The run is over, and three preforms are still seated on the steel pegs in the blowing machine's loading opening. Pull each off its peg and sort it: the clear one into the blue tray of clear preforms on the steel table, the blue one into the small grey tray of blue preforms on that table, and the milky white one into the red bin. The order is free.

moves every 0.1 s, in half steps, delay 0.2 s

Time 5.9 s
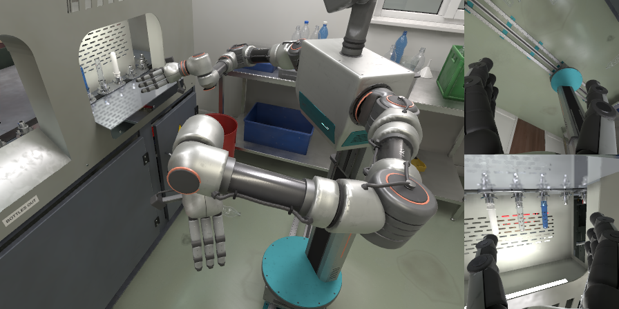C537 R419623540405531507492500400126t500425645i523574647m500574647r477574647e513621609 L490631353500600500475500597126t500576645i523426647m500426647r477426647e569591333

hold
hold
hold
hold
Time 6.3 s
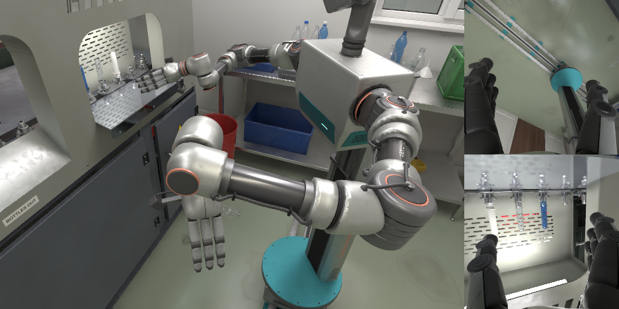C537 R419623539405531507492500400126t500425645i523574647m500574647r477574647e512621609 L490632351500600500475500597126t500576645i523426647m500426647r477426647e569591332

R496500500
R474500498500500504500t500506500i500494500m500494500r500494500
R450500500501500510500t500511500i500488500m500488500r500488500
R426502503501498514500t500511500i500489500m500489500r500489500
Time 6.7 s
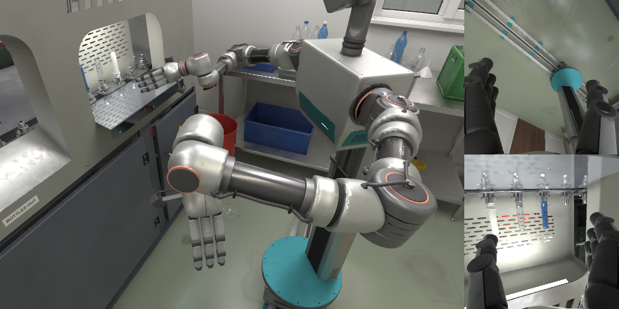C537 R416623539405530508492500400126t500426645i523572647m500572647r477572647e512621608 L490632352500600500475500597126t500576645i523426647m500426647r477426647e569591332

R412504504502498518500t500510499i500489499m500489499r500489499
R406502506502498520500t500507499i500489499m500489499r500489499
R404502504502498518500t500506500i500489500m500489500r500489500
R406502502502498518500t500506500i500488500m500488500r500488500e470514454
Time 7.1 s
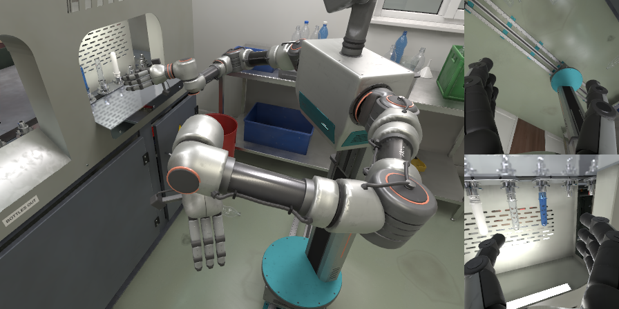C537 R398623540402518507493500400101t500438645i523557647m500557647r477557647e507625601 L490632352500600500475500597126t500576645i523426647m500426647r477426647e569591332

R408502502502498520500t500507500i500487500m500487500r500487500e470514450
R410502504502498518500t500508500i500488500m500488500r500488500e469512446
R416502505499498514500t500509500i500488500m500488500r500488500
R432502504t500510499i500488500m500488500r500488500
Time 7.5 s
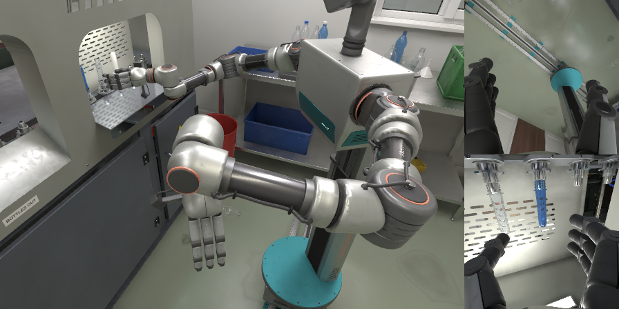C537 R378623541400505506494500400080t500445645i523543646m500543646r477543646e501628590 L490632352500600500475500597126t500576645i523426647m500426647r477426647e569591332

R448504503500500504500t500510500i500488500m500488500r500488500
R454500502t500511500i500495500m500495500r500495500
R454502502500500502500t500511500i500495500m500495500r500495500
R452502502t500511500i500497500m500497500r500497500
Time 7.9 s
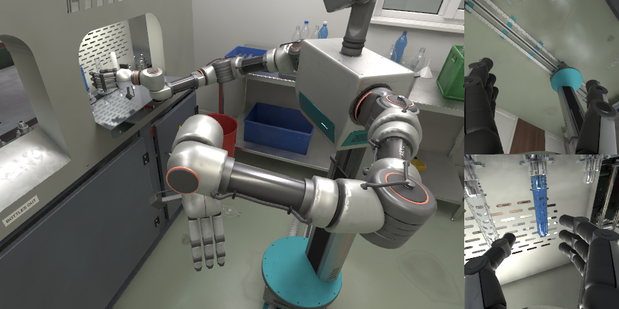C537 R365624542400501506494500400058t500455645i523531647m500531647r477531647e495629580 L490632352500600500475500597126t500576645i523426647m500426647r477426647e569591332

R452502502t500512500
R456502502t500502500
R462502501t500506498i500495499m500495499r500495499
R478502502t500504500i500499500m500499500r500499500
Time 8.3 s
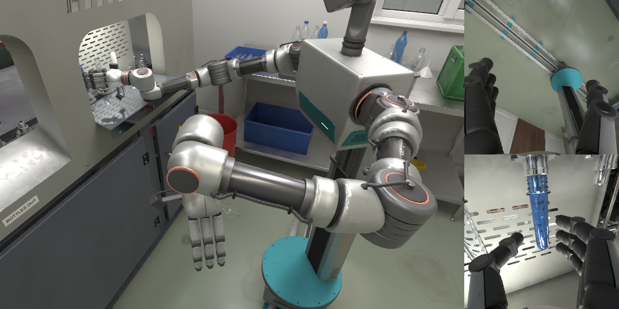C537 R354624542400500506494500400044t500466645i523528647m500528647r477528647e490627569 L490632352500600500475500597126t500576645i523426647m500426647r477426647e569591332

Rt500505499i500498500m500498500r500498500
Rt500511498i500496499m500496499r500496499
Rt500503500i500499500m500499500r500499500
Rt500502500i500499500m500499500r500499500
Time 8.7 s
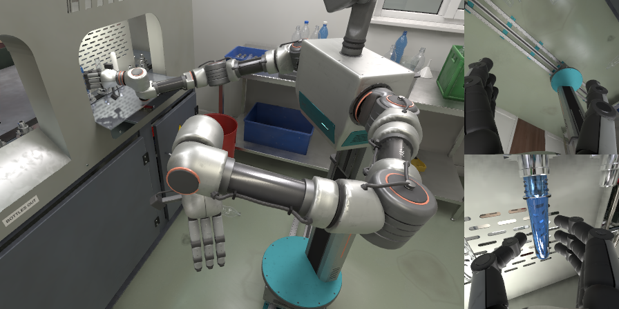C537 R351624542400500506494500400037t500471644i523525646m500525646r477525646e489626565 L490632352500600500475500597126t500576645i523426647m500426647r477426647e569591332

Rt500504500i500497500m500497500r500497500
Rt500503501i500496501m500496501r500496501
Rt500508501i500491501m500491501r500491501
Rt500503500i500500501m500500501r500500501
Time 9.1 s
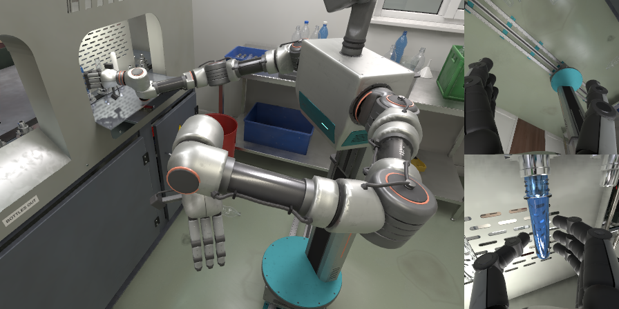C537 R351624542400500506494500400029t500475644i523522646m500522646r477522646e489626565 L490632352500600500475500597126t500576645i523426647m500426647r477426647e569591332

Rt500507498i500496499m500496499r500496499
Rt500502500i500496499m500497499r500497499
Rt500504501i500494500m500494500r500494500
Rt500503499i500497499m500498499r500498499
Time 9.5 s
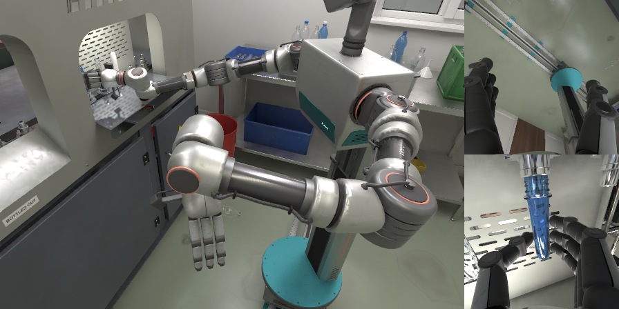C537 R352624543400500506494500400021t500480644i523519647m500519647r477518647e489626565 L490632352500600500475500597126t500576645i523426647m500426647r477426647e569591332

Rt500510496i500496498m500496498r500496498
Rt500517493i500493497m500493497r500493497
R500500500
Ri500491497m500491497r500492497
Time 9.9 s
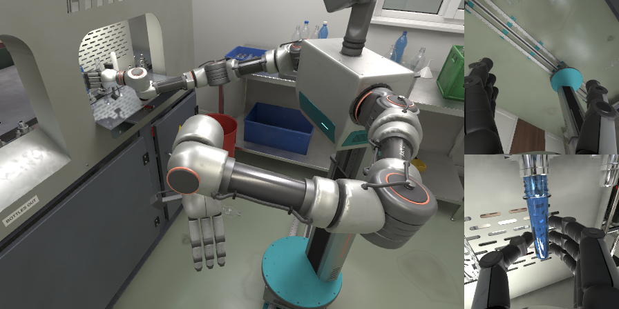C537 R352624543400500506494500400018t500481644i523517646m500517646r477517646e489626565 L490632352500600500475500597126t500576645i523426647m500426647r477426647e569591332

hold
hold
R500486500
R500472500
R500464500
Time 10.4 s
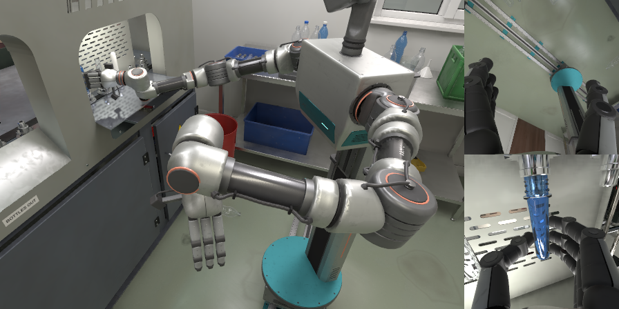C537 R351623542400500506494500400018t500481644i523517646m500517646r477517646e489626565 L490632352500600500475500597126t500576645i523426647m500426647r477426647e569591332

R502464498
R500462500
R500464500
R508466499500500498500e500478522
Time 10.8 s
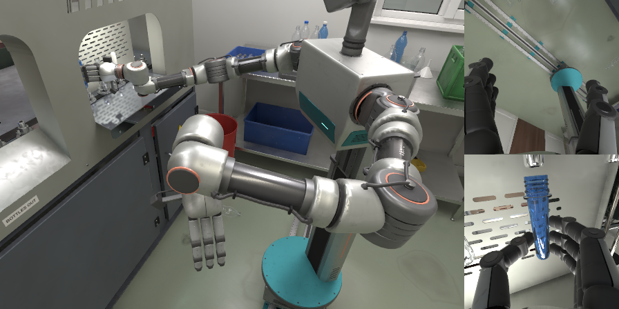C537 R352615542400500506494500400018t500481644i523517646m500517646r477517646e488623567 L490632352500600500475500597126t500576645i523426647m500426647r477426647e569591332

R520468498499500494500
R548480500499500484500
R576494497498500472500
R596504494497500466500
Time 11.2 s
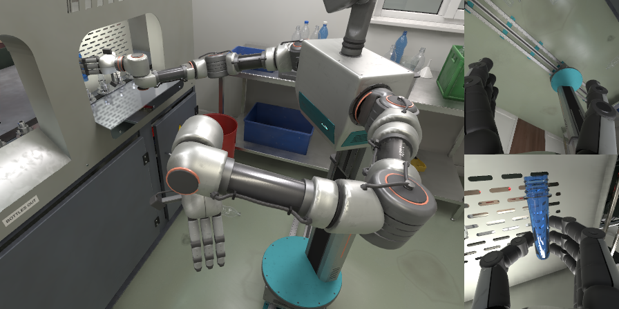C537 R357610542400506506494500400018t500481644i523517646m500517646r477517646e490619575 L489632352500600500475500597126t500576645i523426647m500426647r477426647e569591332

R604506493499500462500
R604510495498500460500
R598514495498500460500e525462552
R592518500496500460500
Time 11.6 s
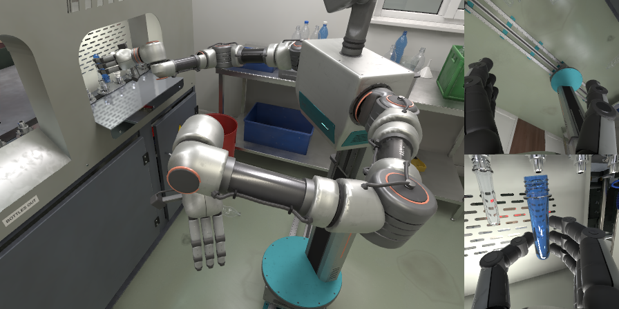C537 R379612541405532506494500400018t500481644i523517646m500517646r477517646e496613592 L490632352500600500475500597126t500576645i523426647m500426647r477426647e569591332

R589522506496502460500
R583526513496502460500
R578530515496502460500
R574538518496502460500
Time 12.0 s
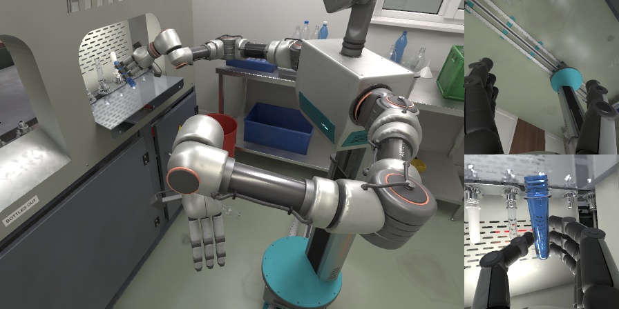C537 R399617542418558505494500400018t500481644i523517646m500517646r477517646e501607600 L490632352500600500475500597126t500576645i523426647m500426647r477426647e569591332

R570542520496502460500
R568542522496502460500
R566544524497502462500
R566544524497504462500
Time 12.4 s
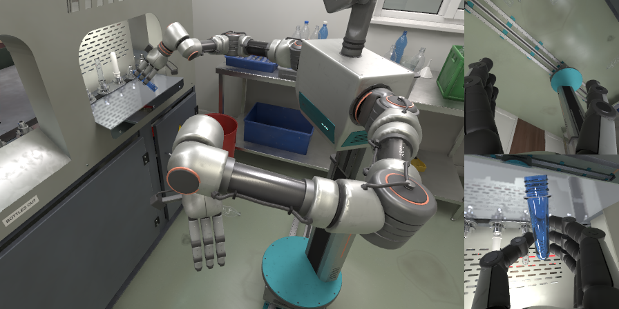C537 R415627546438579504493500400018t500481644i523517646m500517646r477517646e506605606 L490632352500600500475500597126t500576645i523426647m500426647r477426647e569591332

R566546522496504460500
R566546522496502460500e516490517
R562544523497502462500
R550534520497502470500
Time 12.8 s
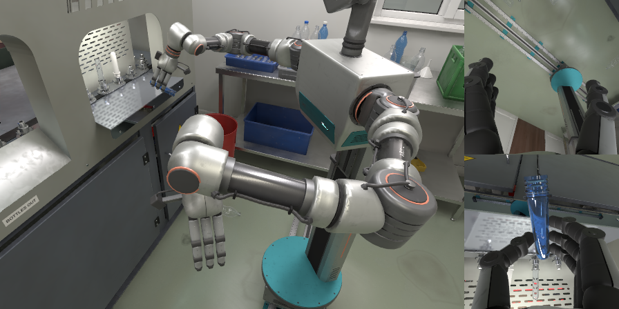C537 R431637551463593503492500400018t500481644i523517646m500517646r477517646e510604610 L490632352500600500475500597126t500576645i523426647m500426647r477426647e569591332

R535524513498502478500
R519512506497502488500
R504504502
R498500500500500498500
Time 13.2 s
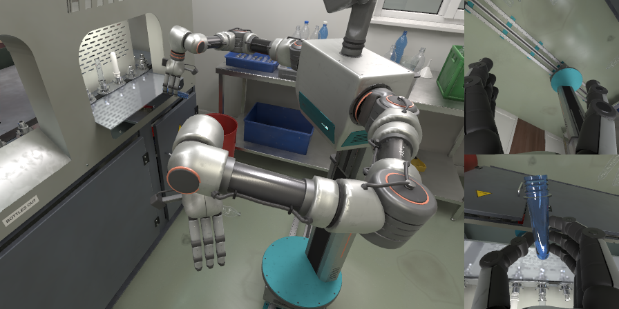C537 R440643554478598501491499400018t500481644i523517646m500517646r477517646e512604612 L490632352500600500475500597126t500576645i523426647m500426647r477426647e569591332

hold
R500500500
hold
R500500500 B497497495
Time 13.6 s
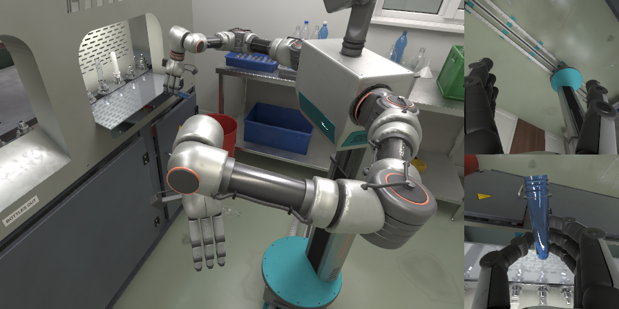C537 R440643554479598501491499400018t500481644i523517646m500517646r477517646e512604612 L490632352500600500475500597126t500576645i523426647m500426647r477426647e569591332

B493491486
B489484476
B484477467
B480470459
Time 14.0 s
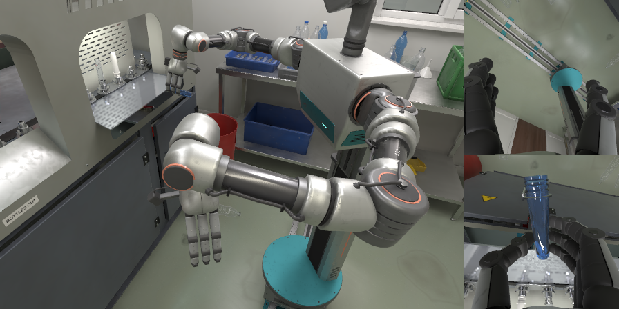C537 R444643563479598503487500401018t500481644i523517646m500517646r477517646e518604620 L486633359500600501478499598126t500576645i523426647m500426647r477426647e564591338

B477463451
B475456443
B474450437
B474445432
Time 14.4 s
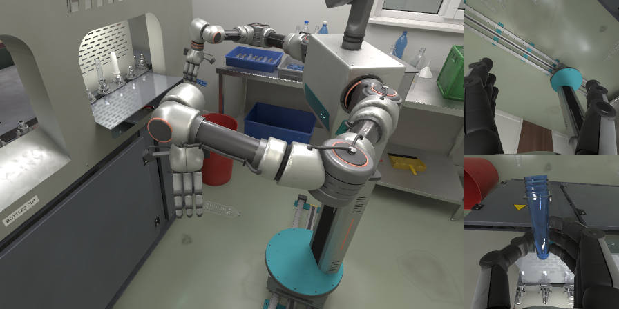C537 R463643605480598505473500404018t500481644i523517646m500517646r477517646e545604649 L475632397500600500493500600126t500576645i523426647m500426647r477426647e549591364

B475440428
B478436426
B482434425
B485433424
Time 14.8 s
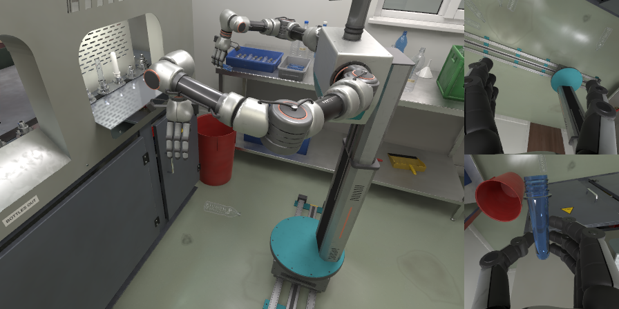C537 R499643662481598509453499412018t500481644i523517646m500517646r477517646e588604687 L465632456500600500514500599126t500576645i523426647m500426647r477426647e530591408

B488433425
B493435428
Rt500516493m500492498r500493498 B498439432
B501444437
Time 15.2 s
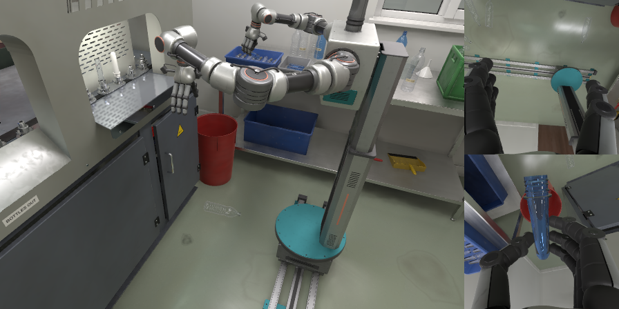C537 R542643716484598513434499425018t500481644i523517646m500517646r477517646e635604720 L463632523500600500537500593126t500576645i523426647m500426647r477426647e515591461

B503450443
B504457450
B505465458
B505472467
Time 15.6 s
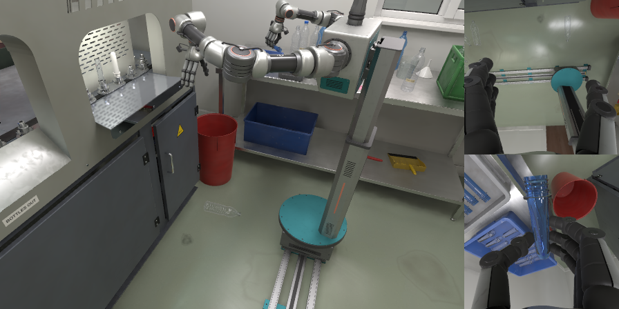C537 R579643752486598516422499438018t500482644i523517646m500517647r477517646e671604739 L467632576500600499552500585126t500576645i523426647m500426647r477426647e508591505

B504480476
B503488485
hold
hold
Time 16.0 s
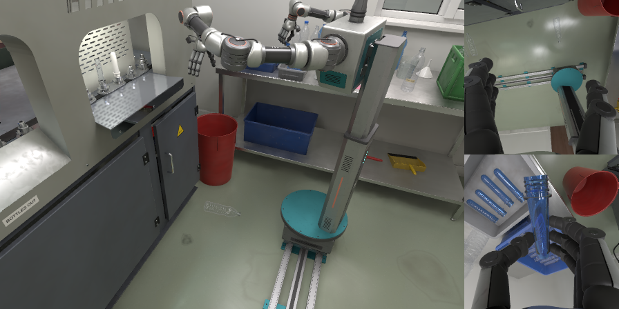C537 R597643765488598517417499444018t500482644i523517646m500517647r477517646e687604745 L471632599500600499559501581126t500576645i523426647m500426647r477426647e506591525

hold
hold
hold
hold
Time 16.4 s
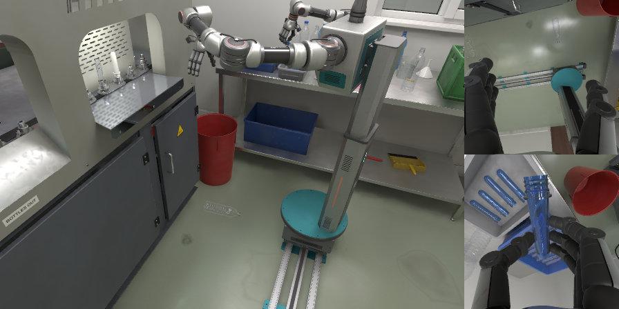C537 R596643764488598517417500444018t500482644i523517646m500517647r477517646e687604745 L471632597500600500559500581126t500576645i523426647m500426647r477426647e506591524

hold
hold
hold
hold
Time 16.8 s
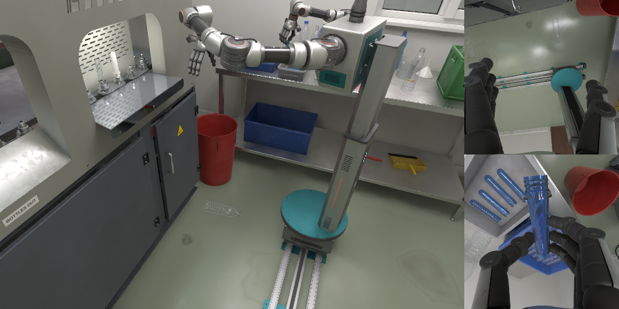C537 R597643765488598517417499444018t500482644i523517646m500517647r477517646e687604745 L471632598500600500559500581126t500576645i523426647m500426647r477426647e506591525

R509510509498510498500
R520522522496522496500
R529536534494534497500
R538544539492542495500
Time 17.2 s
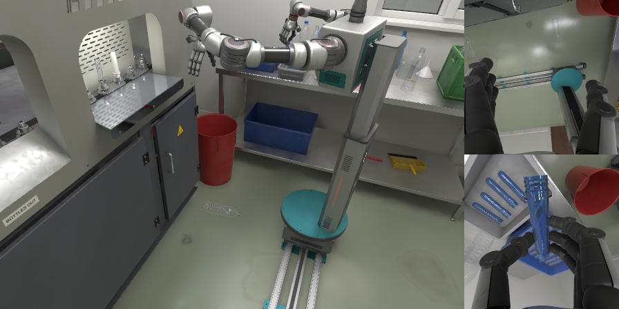C537 R598645767491598516413500451018t500482644i523517646m500517647r477517646e688604745 L471632598500600500559500581126t500576645i523426647m500426647r477426647e506591525

R542548544490548495500
R542550546490550497500
R544550546490550499500
R544548546488550499500
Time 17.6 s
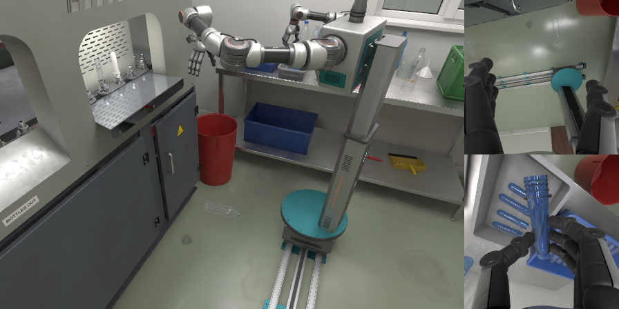C537 R607656776498599511401500484018t500482644i523517646m500517647r477517646e690607744 L471632598500600500559500581126t500576645i523426647m500426647r477426647e506591525

R544548546488548501500
R542552544490546501500
R535560537492542503500
R529570530494532503500
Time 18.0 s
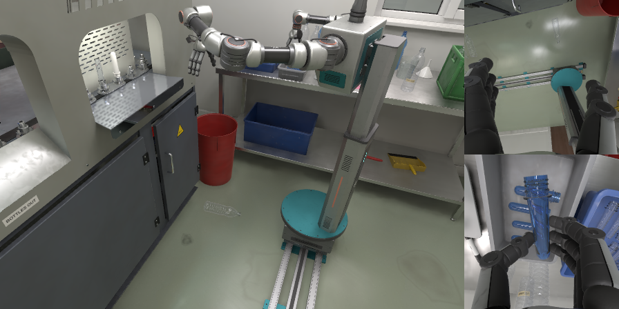C537 R617667786501600502402500521018t500482644i523517646m500517647r477517646e692609744 L471632598500600500559500581126t500576645i523426647m500426647r477426647e506591525

R518574517496518500500
R507574505500506500500e494518499
R500562500e496512498
R500546500
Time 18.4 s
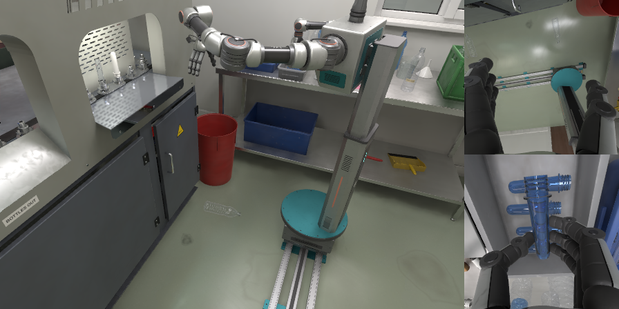C537 R621683790500600498407501536018t500482644i523517646m500517647r477517646e691614743 L471632598500600500559500581126t500576645i523426647m500426647r477426647e506591525

R500536500
R500530500t500511496i500493498m500493498r500494498
R500518498t500504498i500498499m500498499r500498499
Rt500499500i500501500m500501500r500501500
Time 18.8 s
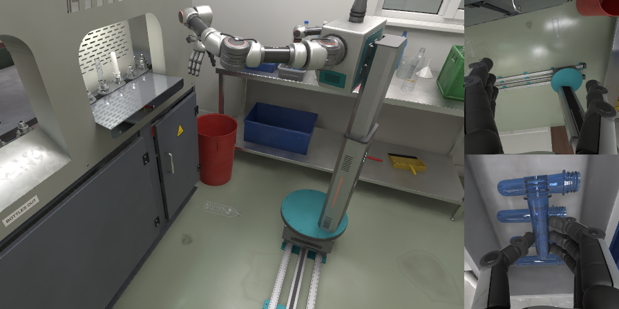C537 R621692790500600498407500536018t500482644i523518647m500517647r477517646e690616743 L471632598500600500559500581126t500576645i523426647m500426647r477426647e506591525

Rt500499500i500501500r500501500
Rt500498500i500502500m500502500r500502500
Rt500498500i500502500m500503500r500503500
Rt500496500i500504500m500504500r500504500
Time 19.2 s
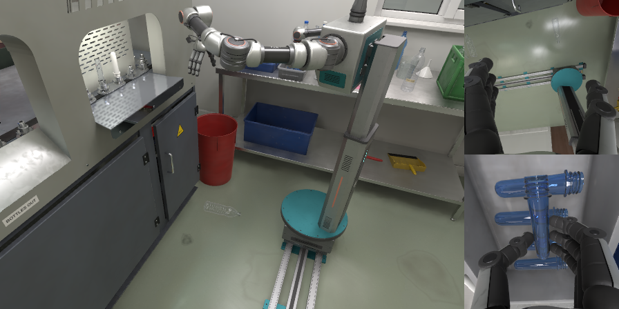C537 R621692790500600499407500536021t500480644i523519647m500519647r477519647e690616743 L471632598500600500559500581126t500576645i523426647m500426647r477426647e506591525

Ri500504500m500505500r500504500
Rm500503500
Rt500498501
Rt500498501r500501500
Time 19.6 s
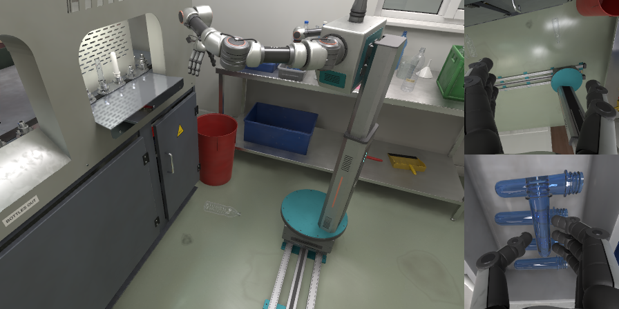C537 R621692790500600499407500536030t500476644i523524647m500524647r477523647e690616743 L471632598500600500559500581126t500576645i523426647m500426647r477426647e506591525

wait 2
R500474502t500496500i500504500m500504500r500504500
R500444500t500496500
R496412498502498500500
R488394495508494497500
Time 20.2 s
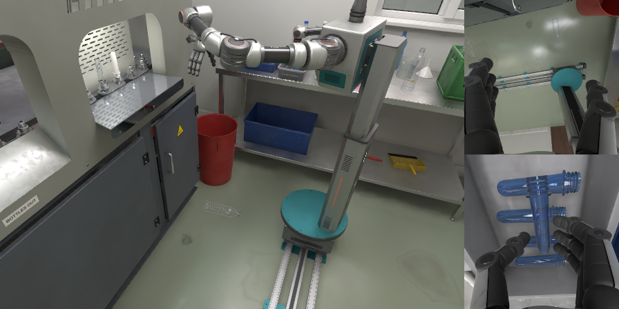C537 R621686790499600499407500536036t500473645i523526647m500526647r477526647e691614743 L471632598500600500559500581126t500576645i523426647m500426647r477426647e506591525

R471394489519484492500t500493500i500506500m500506500r500506500
R452408480531474489500t500493500i500507500m500507500r500507500
R440424477539470491500
R438436475543468492500e476488506
